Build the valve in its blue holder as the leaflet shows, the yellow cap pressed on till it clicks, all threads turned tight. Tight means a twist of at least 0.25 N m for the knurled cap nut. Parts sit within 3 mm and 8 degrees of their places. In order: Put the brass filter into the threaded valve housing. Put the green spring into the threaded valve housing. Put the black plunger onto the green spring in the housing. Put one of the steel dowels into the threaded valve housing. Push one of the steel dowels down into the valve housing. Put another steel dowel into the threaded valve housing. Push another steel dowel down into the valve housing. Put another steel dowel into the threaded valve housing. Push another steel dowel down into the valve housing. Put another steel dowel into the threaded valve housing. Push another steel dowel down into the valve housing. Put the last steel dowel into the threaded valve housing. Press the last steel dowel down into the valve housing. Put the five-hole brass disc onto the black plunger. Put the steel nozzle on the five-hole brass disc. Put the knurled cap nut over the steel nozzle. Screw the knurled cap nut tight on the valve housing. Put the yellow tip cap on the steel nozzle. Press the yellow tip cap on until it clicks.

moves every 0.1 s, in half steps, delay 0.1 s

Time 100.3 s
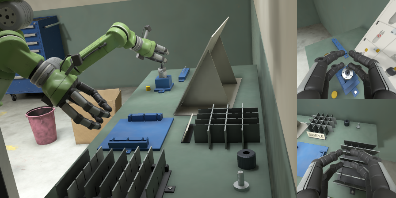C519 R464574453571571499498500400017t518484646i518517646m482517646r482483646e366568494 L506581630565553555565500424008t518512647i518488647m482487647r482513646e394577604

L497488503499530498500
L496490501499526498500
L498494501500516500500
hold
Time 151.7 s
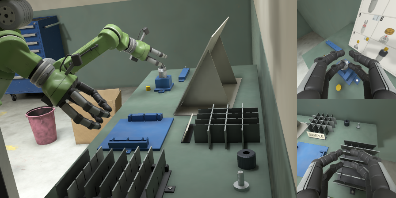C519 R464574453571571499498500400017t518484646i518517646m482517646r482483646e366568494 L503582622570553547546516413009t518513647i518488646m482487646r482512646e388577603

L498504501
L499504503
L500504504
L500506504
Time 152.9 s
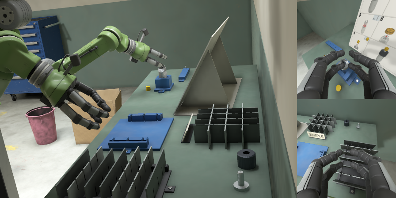C519 R463573452571571499498500400017t518484646i518517646m482517646r482483646e366567494 L503583622571552548547516413009t518513647i518488646m482488645r482512646e387577603

L502540506
Lm500498503
Lm500497503
hold
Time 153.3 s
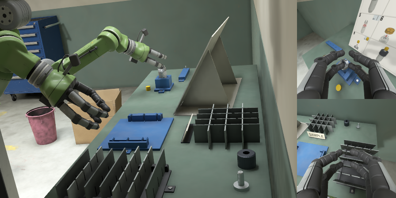C519 R463573452571570499498500400017t518484646i518517646m482517646r482483646e366568494 L503583622571551548547516413009t518513647i518488646m482488646r482512646e387577603

hold
L503526507494498502500m500497504
L501510508491496499500
L502492510487492494500m500497503
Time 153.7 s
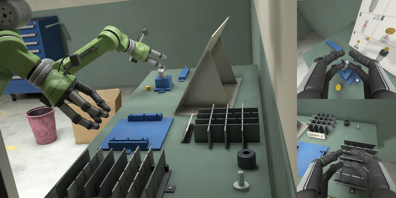C519 R463573452571571499498500400017t518484646i518517646m482517646r482483646e366568494 L503583622571552548548515413009t518513647i518488646m482488647r482512646e387577603

L498478511483488489500
L492474518482488487500m500497501
L484480521488492490500m500501498
L486490514494496496500
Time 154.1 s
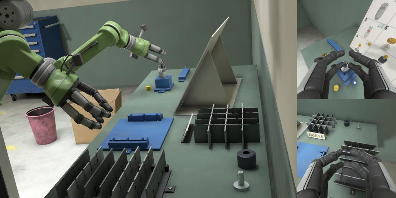C519 R464574453571571499498500400017t518484646i518517646m482517646r482483646e366568494 L502579625570553547555502416009t518513647i518488646m482485649r482512646e388576604

L495496504497498499500m500502498
L500498500
hold
hold
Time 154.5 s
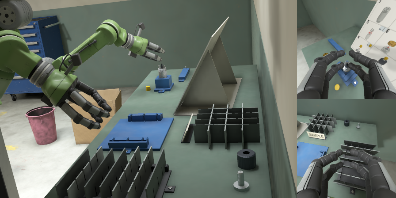C519 R464573453571571499498500400017t518484646i518517646m482517646r482483646e366567494 L501579626570553547556500417009t518513647i518488646m482487647r482512646e387576604

hold
hold
hold
hold
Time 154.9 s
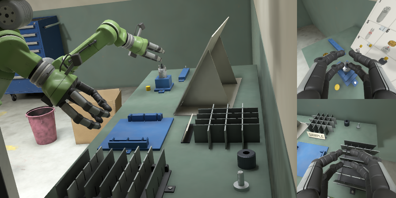C519 R464573453571571499498500400017t518484646i518517646m482517646r482483646e366567494 L501579626570553547556500417009t518513647i518488646m482487647r482512646e387576604

L505504485511508506500
L509508473520514512500
L507514478520514512500
L501516491514510509500
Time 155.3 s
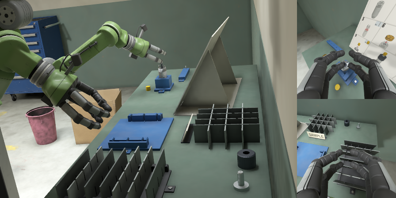C519 R464574453571571499498500400017t518484646i518517646m482517646r482483646e366567494 L503580623570553547550510414009t518513647i518488646m482488647r482512646e388576603

L497508499
L498502501
hold
hold
L498502501500502500500
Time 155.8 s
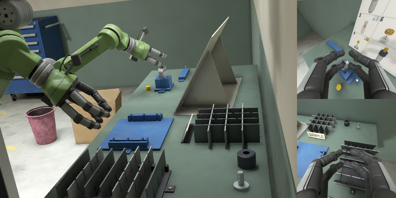C519 R464573453571571499498500400017t518484646i518517646m482517646r482483646e366567494 L503582622570553548547516413009t518513647i518488646m482487647r482512646e388577603

hold
L498502501
L498504501
L499506503
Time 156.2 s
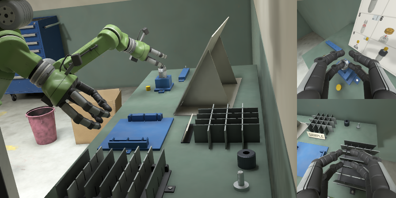C519 R464574453571571499498500400017t518484646i518517646m482517646r482483646e366567494 L503583622571553547546516413009t518513647i518488646m482487647r482512646e387577603

L501506502
L501506502
L499508503
L500508504
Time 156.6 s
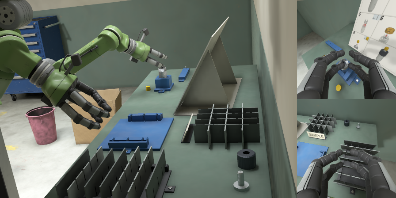C519 R464574453571571499498500400017t518484646i518517646m482517646r482483646e366567494 L503583622571553547546516413009t518513647i518488646m482488646r482512646e387577603

L500510504
L500512504
L500516504m500498501
L499520503
L499524503
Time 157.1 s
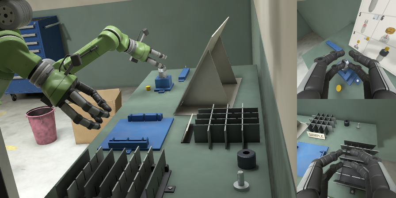C519 R464574452571571499498500400017t518484646i518517646m482517646r482483646e366567494 L503583623571552547546516413009t518513647i518488646m482489646r482512646e387577603

L501526504
L501530504m500498502
L501534504m500497503
L502536506
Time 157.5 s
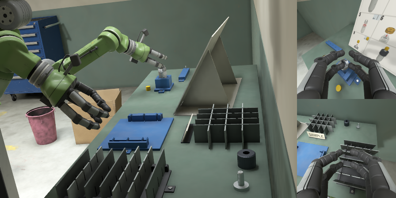C519 R463573452571571499498500400017t518484646i518517646m482517646r482483646e366567494 L503583622571552547546516413009t518513647i518488646m482488645r482512646e387578603

L502536506
hold
Lm500497503
hold
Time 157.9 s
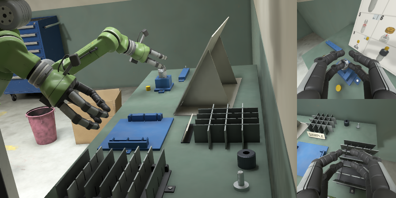C519 R463573452571571499498500400017t518484646i518517646m482517646r482483646e366568494 L503584622571551548546516413009t518513647i518488646m482488645r482512646e387578603

Lm500497504
hold
hold
hold
